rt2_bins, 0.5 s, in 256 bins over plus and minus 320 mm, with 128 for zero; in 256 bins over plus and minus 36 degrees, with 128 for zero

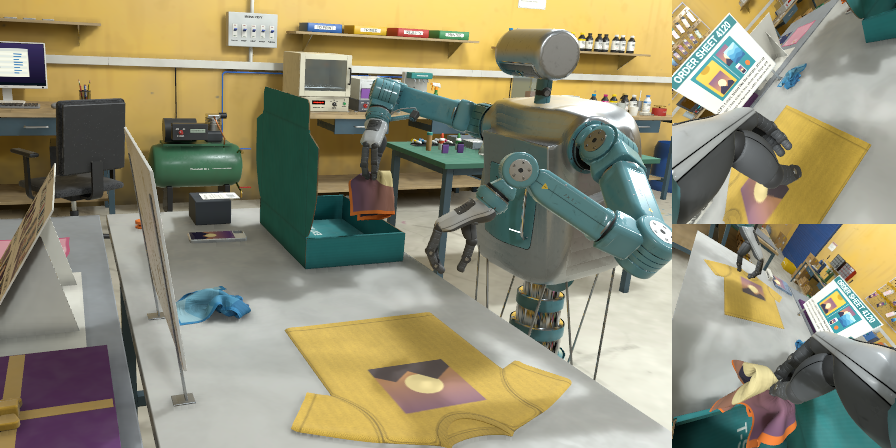R 473 -123 241, 0 1 -100, 69 73 1, 0, tips 15 36 125, 22 50 126, 4 52 126. L 500 324 154, 0 -1 -100, -96 27 0, 26, tips 15 -26 124, 21 -68 126, 4 -67 125. Base. Camera 1170 1385 568, -36 -89 -27, -93 36 5

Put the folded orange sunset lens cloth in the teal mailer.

0 124 94 129 127 128 84 255 128 128 128 128 128 128 128 128 128 128 128 128 128 128 128 185 128 128 128 128 128 128 128 128 128 128 128 128
